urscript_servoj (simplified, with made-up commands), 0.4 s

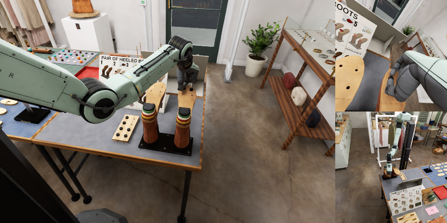R joints -67 35 69 9 -71 -16, 310 671 235, 0 -5 -100, 12 99 -5, 4, tips 22 38 129, 25 69 131, 8 54 76, -13 52 67. Torso joints 800. Base. Camera 500 -42 714, -27 71 -65, 93 36 1
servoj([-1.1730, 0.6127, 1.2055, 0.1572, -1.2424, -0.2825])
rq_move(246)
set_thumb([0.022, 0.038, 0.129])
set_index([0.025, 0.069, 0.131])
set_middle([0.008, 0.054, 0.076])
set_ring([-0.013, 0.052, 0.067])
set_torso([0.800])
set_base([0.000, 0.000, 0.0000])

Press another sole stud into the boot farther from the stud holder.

servoj([-1.1738, 0.6132, 1.1846, 0.1578, -1.2228, -0.2851])
rq_move(255)
set_thumb([0.023, 0.047, 0.126])
set_index([0.026, 0.062, 0.128])
set_middle([0.008, 0.053, 0.077])
set_ring([-0.013, 0.051, 0.068])
set_base([0.000, 0.000, 0.0002])
